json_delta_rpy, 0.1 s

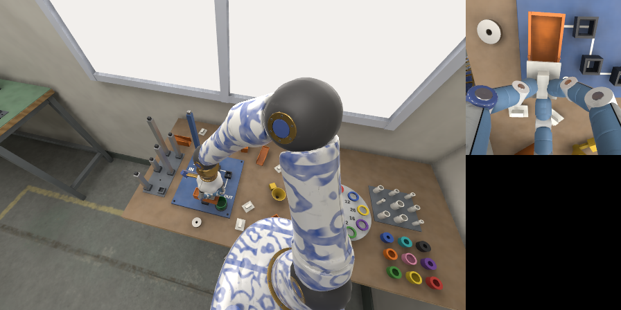R 274 318 130, -1 4 -100, 87 -49 -3, 11, tips 0 -15 146, 11 6 146, -11 6 145. Base. Camera 10 168 814, 55 13 -82, 24 -97 0

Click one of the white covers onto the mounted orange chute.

{"arm": {"position": {"x": 0.0, "y": 0.0, "z": -2.3}, "grip": 0.00}}
